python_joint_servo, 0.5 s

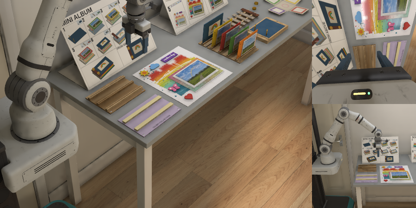R joints -5 28 102 0 50 3, 587 50 179, -1 0 -100, 4 -100 0, 80. Torso joints 508. Base. Camera -565 -1176 1286, 55 53 -64, 70 -71 1
arm.servo_j([-0.094, 0.494, 1.778, 0.003, 0.875, 0.052])
arm.gripper.move(0.080)
torso.move(0.508)
base.move(0.000, 0.000, 0.000)

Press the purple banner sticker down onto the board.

finish()
